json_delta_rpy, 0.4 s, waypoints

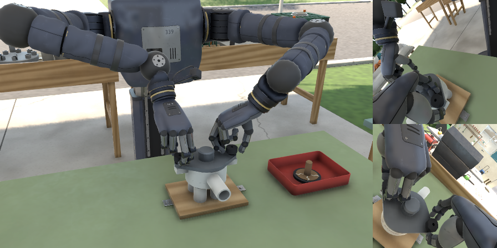R 512 -50 135, 0 -1 -100, 98 18 0, 33, tips 13 22 124, 24 69 125, 6 70 126, -10 41 60, -22 40 54. L 507 86 133, -1 1 -100, 43 90 0, 32, tips 17 -23 124, 24 -70 125, 6 -70 125, -10 -41 59, -22 -40 54. Base. Camera 1221 -242 558, -87 26 -42, 28 96 0

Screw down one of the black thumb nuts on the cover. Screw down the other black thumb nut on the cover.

{"right": {"position": {"x": -0.4, "y": -0.3, "z": -0.1}, "rotation": {"roll": 0.5, "pitch": 0.1, "yaw": 19.3}, "grip": 0.33, "thumb": {"thumb_x": 1.7, "thumb_y": 0.9, "thumb_z": 0.5}, "index": {"index_x": 0.0, "index_y": 0.6, "index_z": 0.8}, "middle": {"middle_x": 0.0, "middle_y": -0.6, "middle_z": 0.0}, "ring": {"ring_x": 0.0, "ring_y": -0.6, "ring_z": 5.3}, "little": {"little_x": 0.8, "little_y": -0.4, "little_z": 3.7}}, "left": {"position": {"x": 0.2, "y": -0.5, "z": 1.0}, "rotation": {"roll": -0.6, "pitch": -0.1, "yaw": 19.0}, "thumb": {"thumb_x": -1.4, "thumb_y": -0.2, "thumb_z": 0.0}, "index": {"index_x": -0.2, "index_y": -0.3, "index_z": 0.0}, "middle": {"middle_x": 0.0, "middle_y": -0.2, "middle_z": 0.0}, "ring": {"ring_x": 0.1, "ring_y": 1.1, "ring_z": 5.7}, "little": {"little_x": 0.8, "little_y": 0.4, "little_z": 3.7}}, "base": {"forward": -0.2, "left": 0.0, "turn_left": 0.0}}
